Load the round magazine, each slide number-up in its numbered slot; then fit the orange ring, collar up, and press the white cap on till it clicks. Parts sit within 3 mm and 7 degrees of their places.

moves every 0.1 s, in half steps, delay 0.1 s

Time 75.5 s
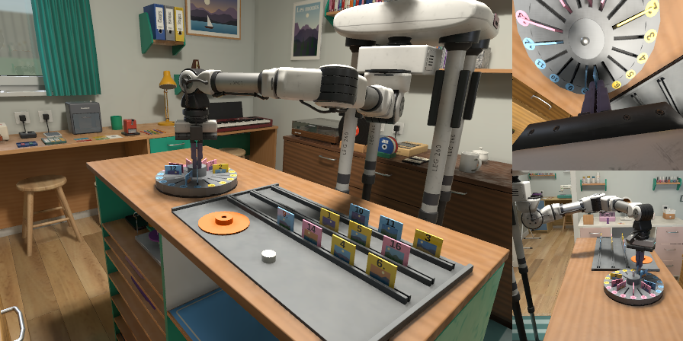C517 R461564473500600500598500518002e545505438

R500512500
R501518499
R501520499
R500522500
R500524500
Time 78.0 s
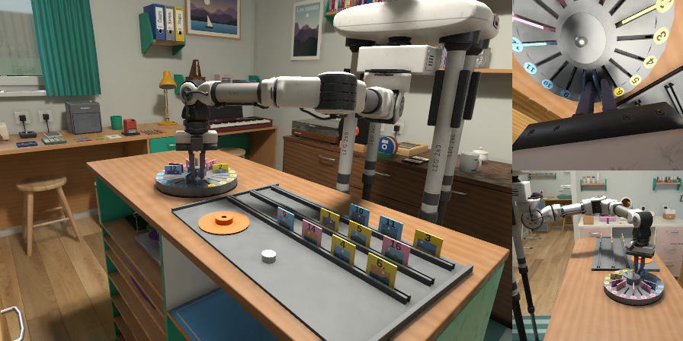C517 R461571473500600500598500518014e544508437

R502462496
R515450484500498500500
R532446466500496500500
R553454442500490500500
R571468423500484500500
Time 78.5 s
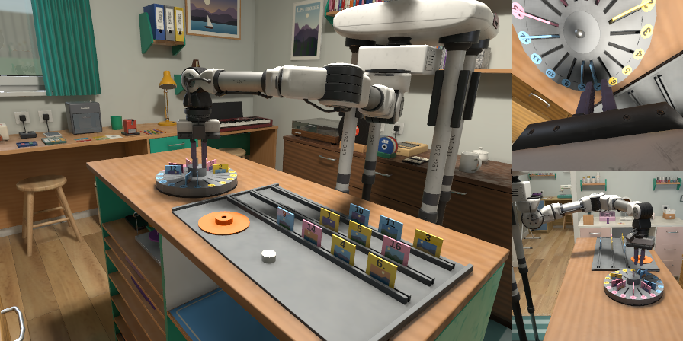C517 R465560468500600500598500520014e551502434

R580484413500480500500
R582492411500480500500
R582498411501480499500
R583500410501478499500
R583500410500478500500e595506472
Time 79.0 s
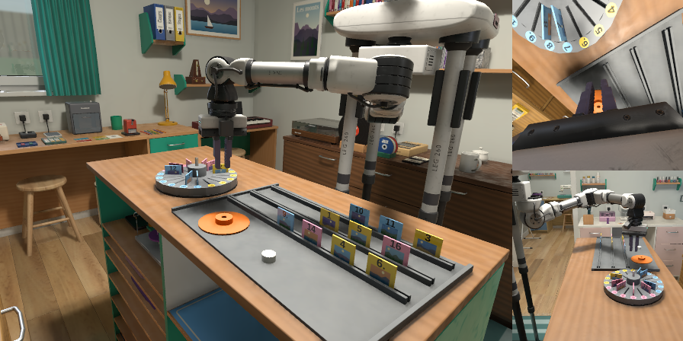C517 R484557447500600500593500536014e575500423

R582500411499478499500
R582502411499478499500
R582504411500480500500
R580508413500480500500
R577512415500482500500
